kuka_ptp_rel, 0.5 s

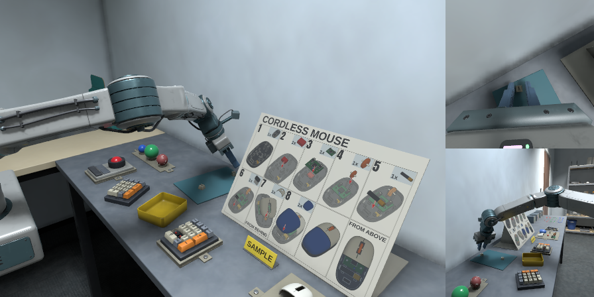R joints 36 77 68 81 76 -61 76, 770 -46 57, 47 -20 -86, -39 -92 0, 23. Torso joints 528. Camera 137 -791 505, 57 73 -38, 79 -62 -1

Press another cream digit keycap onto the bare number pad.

PTP_REL {A1 -0.74, A2 0.82, A3 -0.52, A4 -1.15, A5 -0.33, A6 0.69, A7 -0.69}
